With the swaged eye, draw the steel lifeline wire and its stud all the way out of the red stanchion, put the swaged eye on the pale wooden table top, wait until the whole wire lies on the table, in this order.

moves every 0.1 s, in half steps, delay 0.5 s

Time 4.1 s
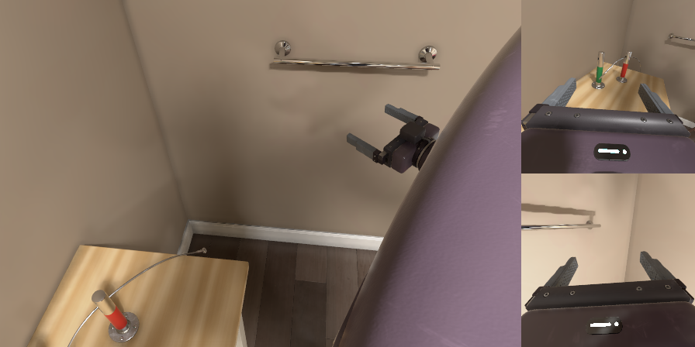C548 R554633402438508578423513438110e626579295 L419658239477511597597494524110e475579157

hold
R500502500 L500498500
R500510500e500510500 Le502502494
R503518500e500520500 L503498500e501504488
R503524500e501526498 L503498500e502506484
R501530498e500530500 Le502506484
R500534500e500534500 Le500508483
R500534500e500536500 Le500508483
R502532501e500534500 Le500508486
R503528500e500528500 Le501508488
R501524498e500524500 L502500501e501508491
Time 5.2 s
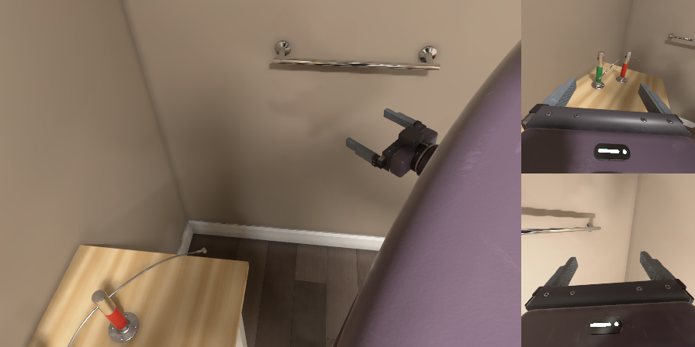C548 R554639402438508578423513438110e626584295 L419658239477511597597494524110e475580154

R500516500e500516500 Le501506496
L501500498
hold
hold
hold
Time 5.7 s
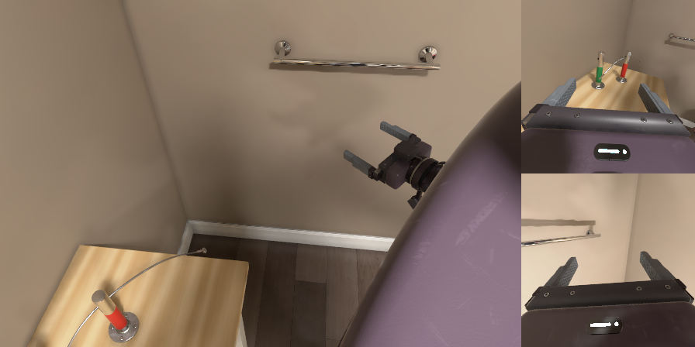C548 R554647402438508578423513438110e626593295 L419658239477511597597494524110e475582150

R489504495501494496497
R474510491500488490492
R459514488502482484500
R446516486502476480486
R440518484501474478500
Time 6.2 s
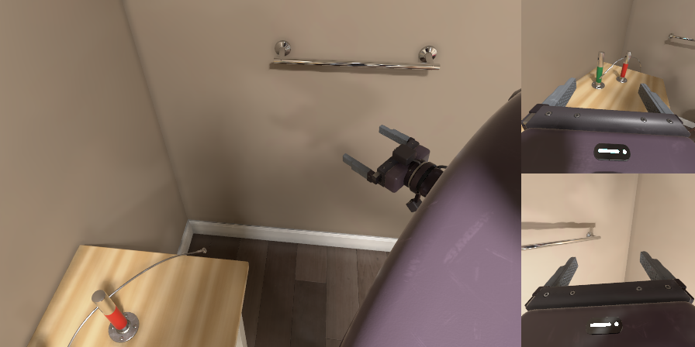C548 R554648402438508578423513438110e626594295 L419658239477511597597494524110e476582150

R440520484500472476491
R440520482500472476500
R441518480500472476494
R441520480500472476500
R442520481502472477495
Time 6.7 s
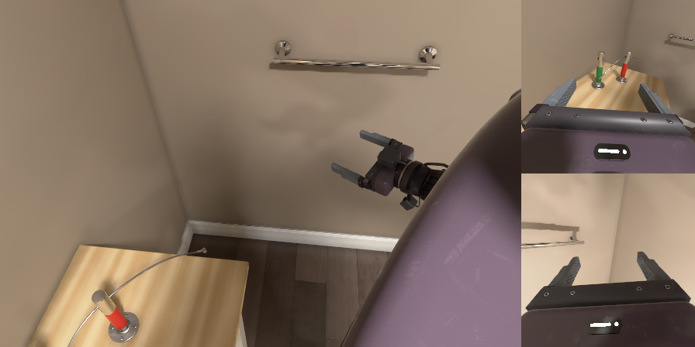C548 R542652398427518566438524425096e629591305 L419658239477511597597494524110e476582150

R442520481502472477500
R442518481500472476494
R442518481500472476500
R445520481500474476495e471498558
R445520481500474476500e466504554
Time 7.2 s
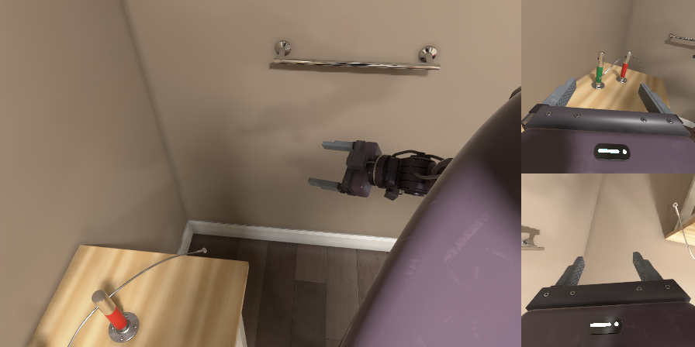C548 R524659393418538543471537412080e628587322 L419658239477511597597494524110e476582150

R445518481500472476494e459506554
R447518482502472477500
R448518480502472477494
R450518481500472476500
R448516483500472476495
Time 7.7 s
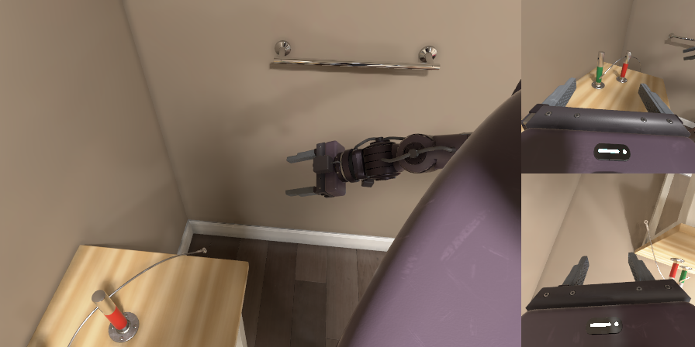C548 R509664389420555524500541409069e620586339 L419659239477511597597494524110e476582150

R447516482500472476500
R448516480500472476494
R448516480502472477500
R445518481502472477495e405510538
R445524481500472476500e394490545
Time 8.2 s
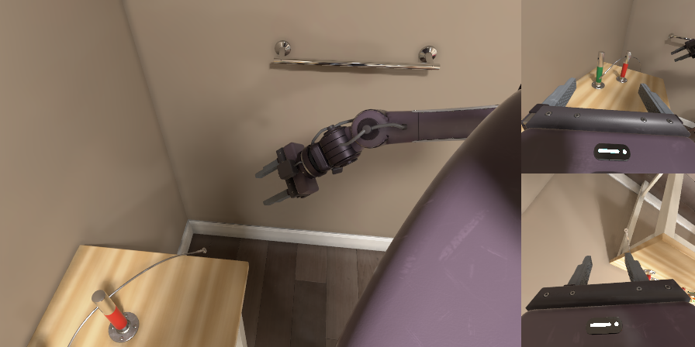C548 R494669384431572505533538413052e606591351 L419658239477511597597494524110e476582150

R444528482502474477495e385480544
R439542479501474478500e371474533
R440558477501476478500e360472518
R448568480502482484500e369482498
R458572483503490490500e389496480
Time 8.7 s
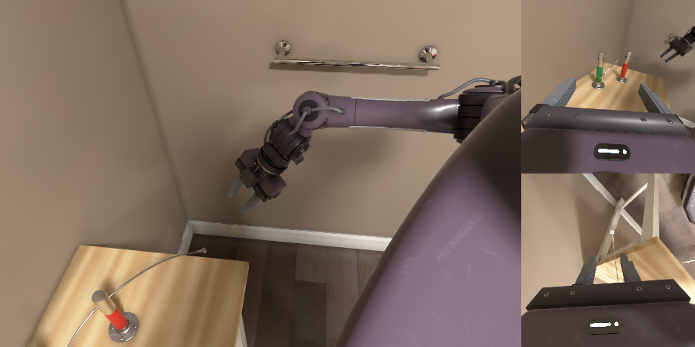C548 R479676379450586489562527427041e581595361 L419659239477511597597494524110e476582150

R475562487502496497500e423504474
R487542491502498501497e453510476
R496522495502500501497e474506484
Re487504494
L502498501
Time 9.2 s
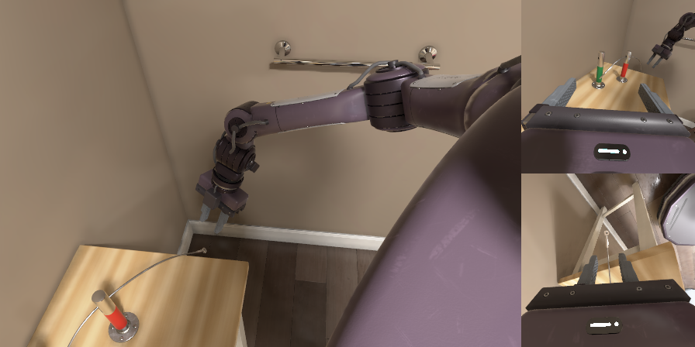C548 R463693373468593481579515440036e547591364 L419659239477511597597494524110e476582150

hold
hold
hold
hold
hold
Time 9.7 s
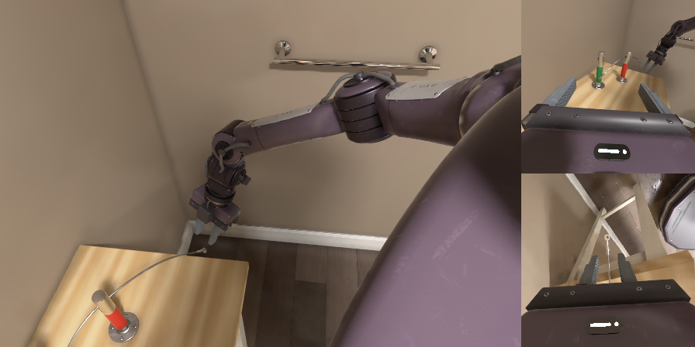C548 R461698372468593482579516441033e541592361 L419659239477511597597494524110e476582150

R504498501
R507498500
R506498499
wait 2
R495516497500502500500
R487536494500504500500e454510472
R484548488e440512460
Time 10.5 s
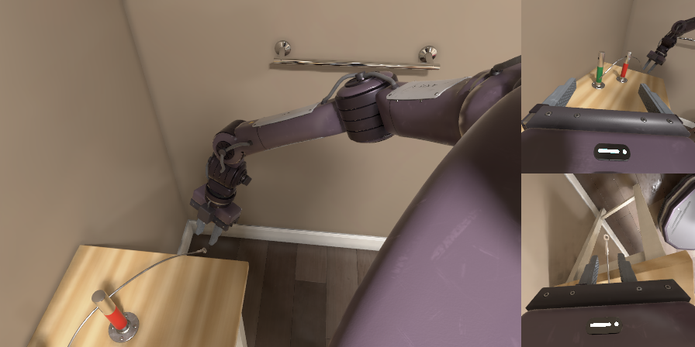C548 R461698372468593482579516441033e542592361 L419659239477511597597494524110e476582150

R481548492500502500500e431514446
R487546491500502500500
R489532495
R495516497
R497498500
hold
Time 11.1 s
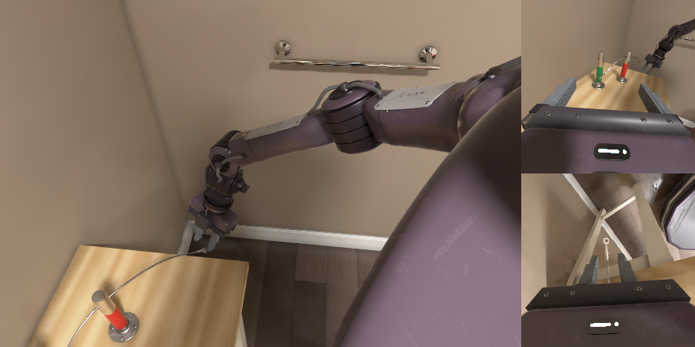C548 R458709370468593482578515439033e530595353 L419659239477511597597494524110e476582150

R507498500502500501467
hold
R504498501500500500500
hold
R502496497
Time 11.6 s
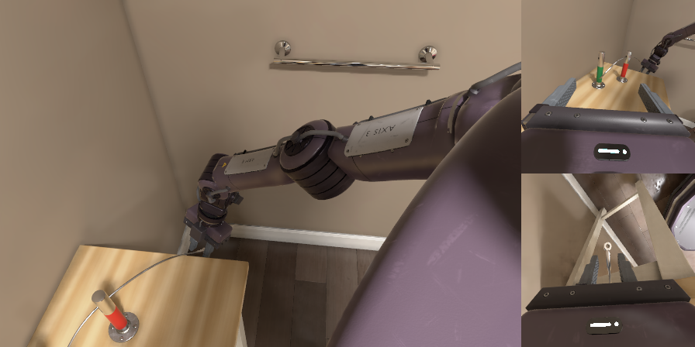C548 R455713370467593482577515439033e520598340 L419659238477511597597494524110e476582150

hold
hold
hold
hold
hold
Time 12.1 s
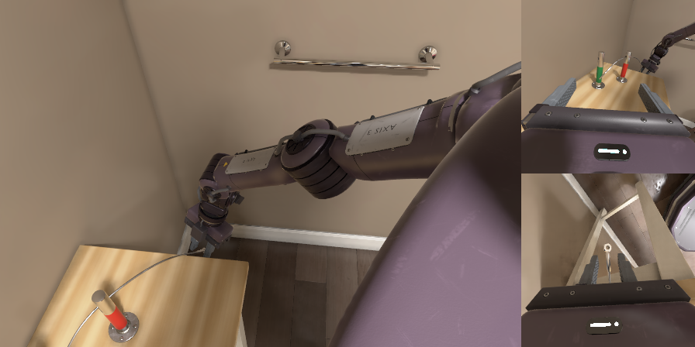C548 R455713370467593483578516439033e520598340 L419659239477511597597494524110e476582150

hold
hold
R508498499500502500500e508496513
R517492500504504498500e536488550
R520474507508506496500e558482573
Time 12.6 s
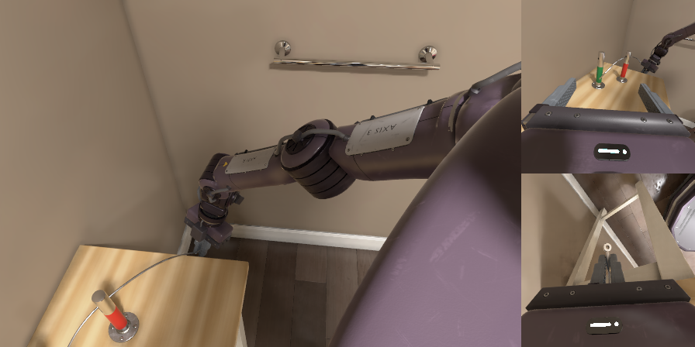C548 R455713370467593483578516439006e520598340 L419659239477511597597494524110e476582150

R522456513509506494500e567476575
R533448516513510492500
R540440516517514490500
R546430518521516488500
R554424521523516485500
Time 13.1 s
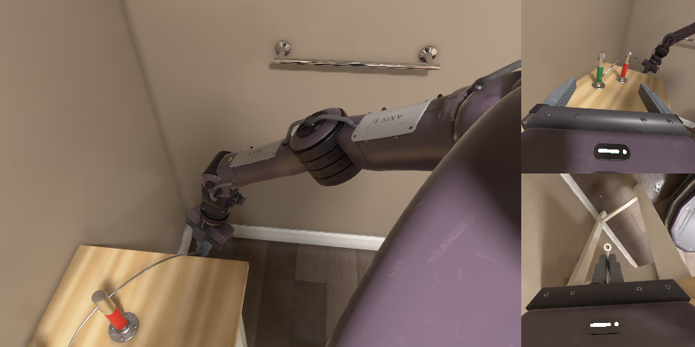C548 R457711370469594487576516437005e529596350 L419659239477511597597494524110e476582150

R562424527523516485500
R566428532523516485500
R568434531522516483500
R569438534520514485500
R569448537516510487500
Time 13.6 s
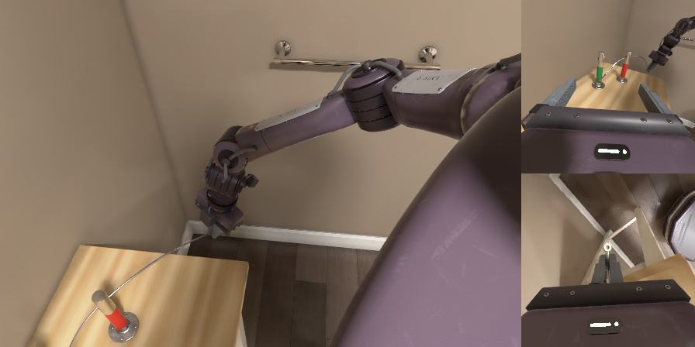C548 R469694376479597508569520431005e548586366 L419659239477511597597494524110e476582150

R569460541513508489500
R564474545509506494500
R558488549505502496500
R553496550
R550498548
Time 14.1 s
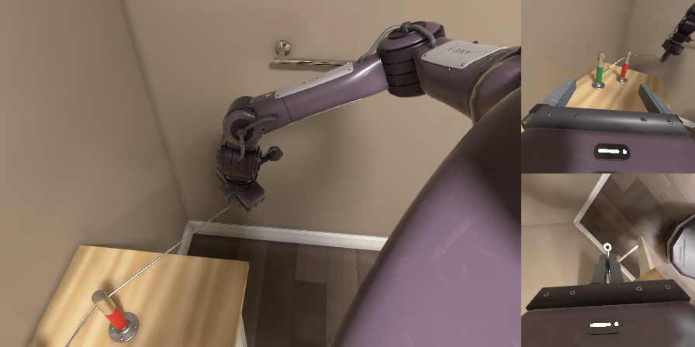C548 R487676386494596529563526427005e559577373 L419659239477511597597494524110e476582150

R550498548
R550500548
R548500549
R548500546
R543498540
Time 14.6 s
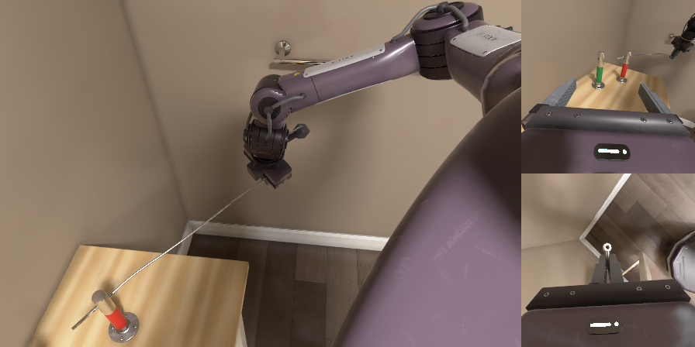C548 R502672399498594533562527426005e571572374 L419659239477511597597494524110e476582150

R534498532
R519498518
hold
hold
R501498498
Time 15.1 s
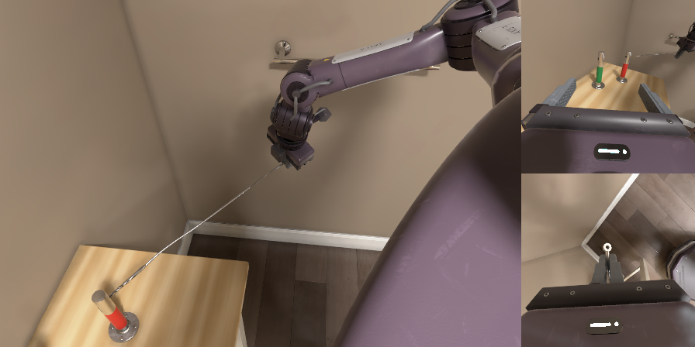C548 R515672412498594533562527426005e580569374 L419658239477511597597494524110e476582150

hold
hold
R496478492500498500500
R489456485499496502500
R479430475499492502500
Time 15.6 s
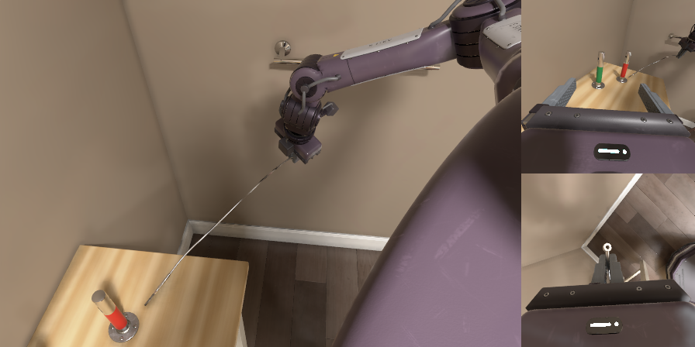C548 R517672414498594533562527426005e581568374 L419659239477511597597494524110e476582150

R472412468499488502500
R471404465497486500500
R471402465497486500500
R471400465498486499500
R469402464498486499500e485474507
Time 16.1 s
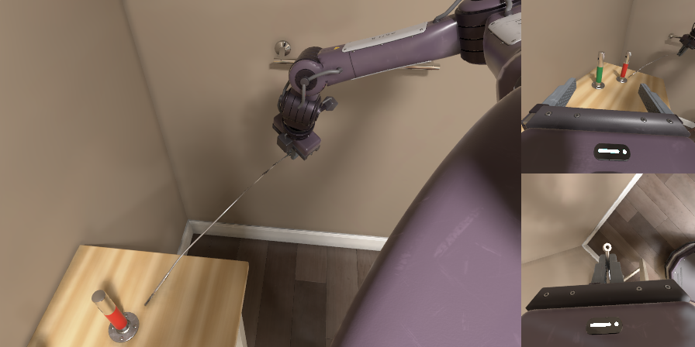C548 R514664411496594533564528429005e583565374 L419658239477511597597494524110e476582150

R466404458499486502500e480462508
R463406452499486502500e476452510
R463414442497486500500e467446508 Le497500500
R460420435497486500500e462432505
R458428428498488499500e452426502
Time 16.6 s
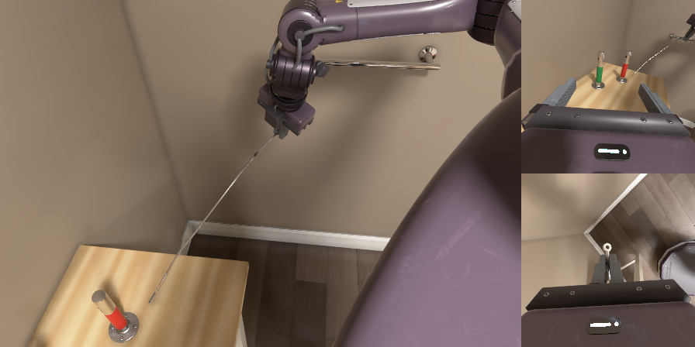C548 R505634401491595531574527438005e584558375 L419658239477511597597494524110e476582150

R456438420498488499500e445426498
R457450413498488499500e444426492
R456460410498488499500e440422484
R457468405498488499500e431422476
R456476403498490499500e428422466
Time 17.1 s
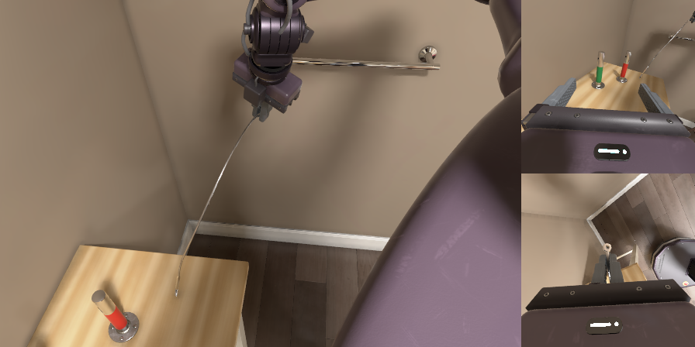C548 R493612384486595528581527448005e576542376 L419658239477511597597494524110e475582150

R456482403497490500500e426422455
R456482403497490500500e427424443
R456482403499490502500e427438441
R459484402500490500500e428462446
R459484402498490499500e429480452
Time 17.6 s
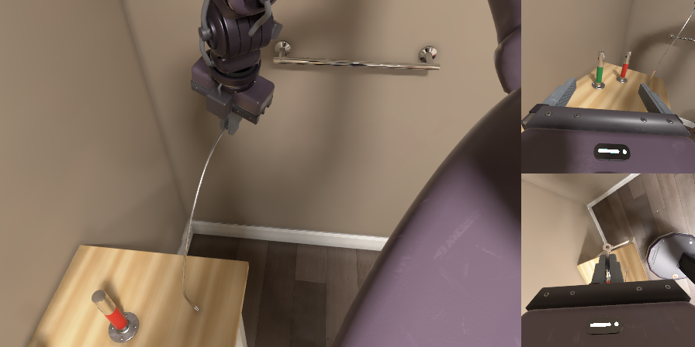C548 R482604361485595527586526456005e557520371 L419659239477511597597494524110e475582150

R458484404497490500500e432486451
R457484405497490500500
R456486407498490499500
R452500422501488498500
R454518450501486498500
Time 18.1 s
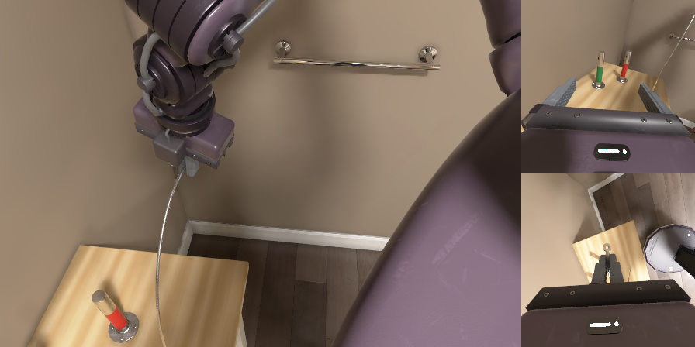C548 R469600334483595525590525464005e537506355 L419659238477511597597494524110e475582150

R475536511501490498500
R499548570503494500500
R515550599
R520548603503500500500
R518546599
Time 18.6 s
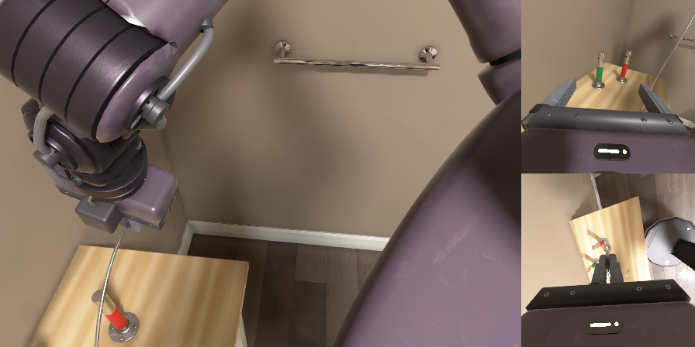C548 R454601312483596524594523475005e520505341 L419659238477511597597494524110e475582150

R514544594503500500500
R516546592504500498500
R517550593504500498500
R518558592506498499500e516542536
R517566586e516564543
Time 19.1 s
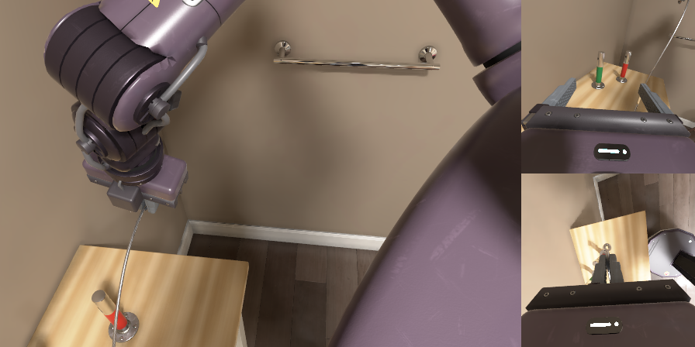C548 R457613336483595525595523477005e524512352 L419658239477511597597494524110e475582150

R516574578506500499500e515582545
R513578571507500500500e512588538
R512586560507500500500e499578522
R511592550507500500500
R508594540508500499500e486568502
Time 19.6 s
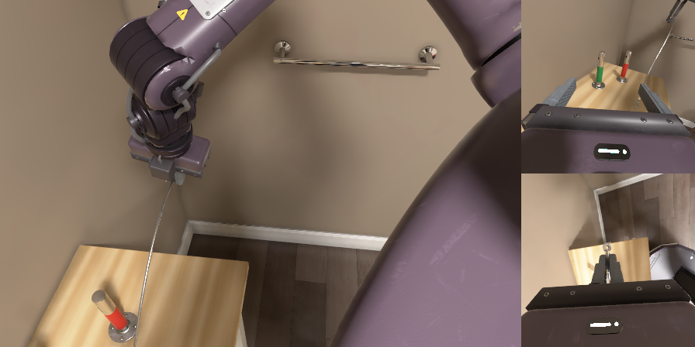C548 R461631363485594529595522479005e530523363 L419659239477511597597494524110e475582150

R506598536507500500500e484578501
R507600532507500500500e481574492 Le499504502
R508600527509500501500
R501600508507500500500
R497598483504498501500
